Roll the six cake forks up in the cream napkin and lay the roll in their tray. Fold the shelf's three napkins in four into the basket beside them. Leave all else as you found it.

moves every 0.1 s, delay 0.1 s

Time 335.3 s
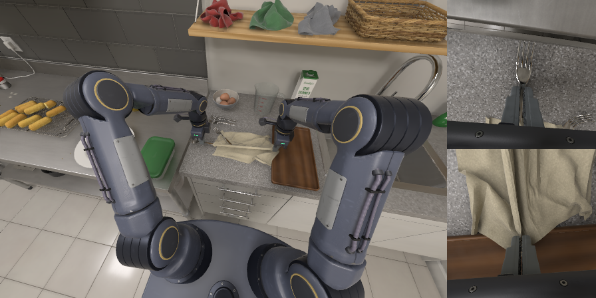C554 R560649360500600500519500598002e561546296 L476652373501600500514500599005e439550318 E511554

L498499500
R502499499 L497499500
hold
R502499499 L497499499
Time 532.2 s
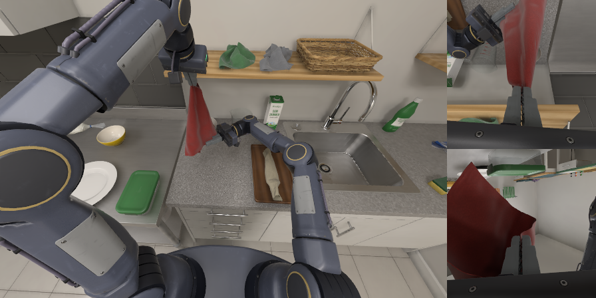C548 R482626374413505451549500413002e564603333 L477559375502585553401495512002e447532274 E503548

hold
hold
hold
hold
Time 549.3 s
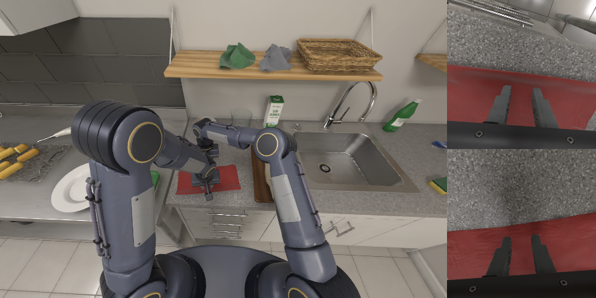C548 R482664370502600492600499510026e536579325 L484664342498598520401500488028e464540294 E503548

R500499499
hold
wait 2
R501504497500500500503 L501504498
R501510496 L501509498
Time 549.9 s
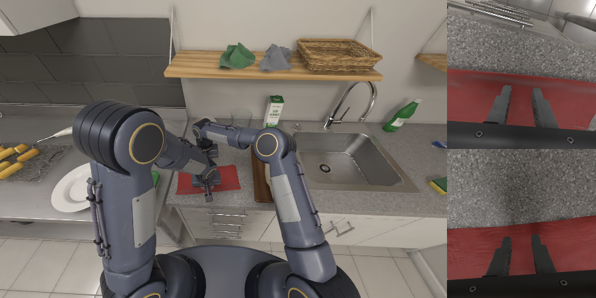C548 R482664370501600493599500511026e536579325 L484664342498598521401500489028e465540294 E503548

R501511496 L500511498
R500509497 L500509499
R500508497 L500507499
R501507498 L500505499
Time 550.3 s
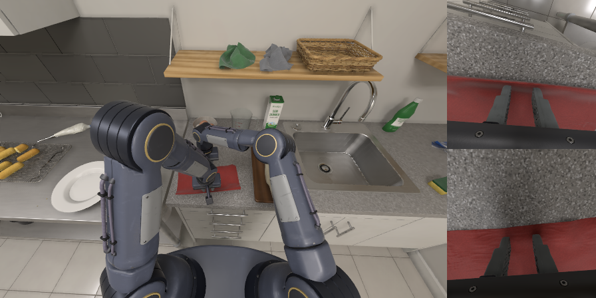C548 R482669369501600493599500512029e536580326 L484669342498598521401500489028e468542296 E503548

R501505499 L500505499
R500504500 L500505499
R500503500 L500504499
R500502499
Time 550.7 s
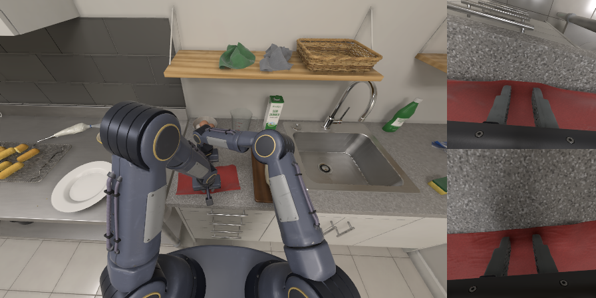C548 R482671369501600493599500511029e536582326 L484671342498598521401500488028e470543298 E503548

hold
hold
R501502499500500500494 L501501499500500500495
hold
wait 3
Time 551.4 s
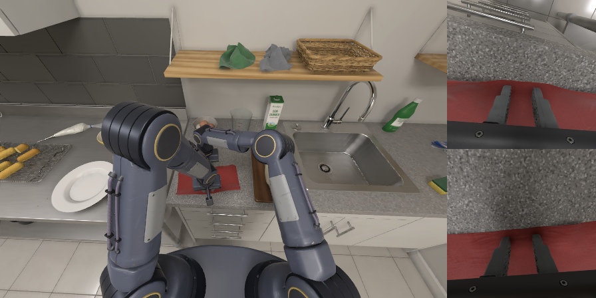C548 R482671369501600493599500511024e536582327 L484671342498598521401500488028e470543299 E503548

L500501499
R501502498500500500494 L500501499500501500495
hold
L500501499500500500500
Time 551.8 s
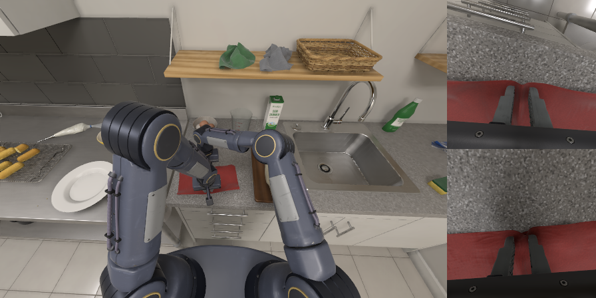C548 R482671369501600493599500511018e536582327 L484671342498598521401500489018e470543299 E503548

hold
R500502499500500500495 L500502499500500500495
hold
hold
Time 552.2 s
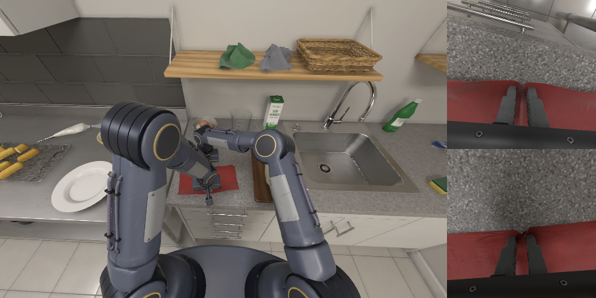C548 R482671369501600493599500511013e536581327 L484671342498598521401500489014e470543299 E503548

hold
R501502498499500500496 L500502499500500500496
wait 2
R500502499
R500502499500500499497 L500502499500500500497
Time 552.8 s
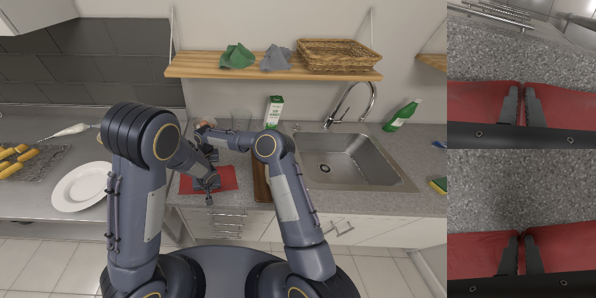C548 R482671369500600493599500511009e536582327 L484671342498598521401500489010e469543299 E503548

hold
R501502498500500500505 L500502498500500500503
hold
R501502499500500500497 L500502499500500500497
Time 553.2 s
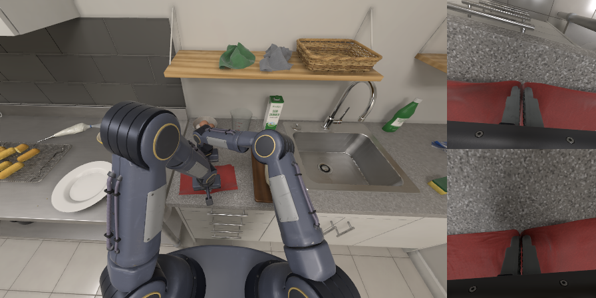C548 R482671369501600493599500511003e536582327 L484671342498598521401500489004e469543299 E503548

R500502499500500500497
hold
hold
R501502499500500500504
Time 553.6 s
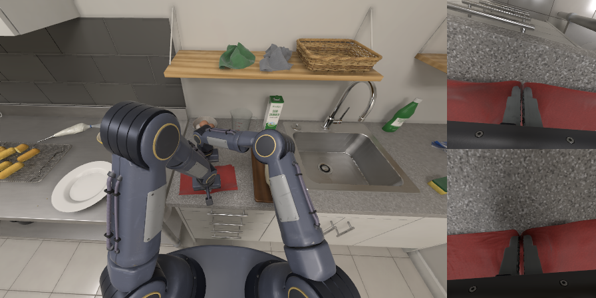C548 R482671369501600493599500511005e536582327 L484671342498598521401501489003e469543299 E503548

R501502499500500500504
L500502498500500501504
hold
hold
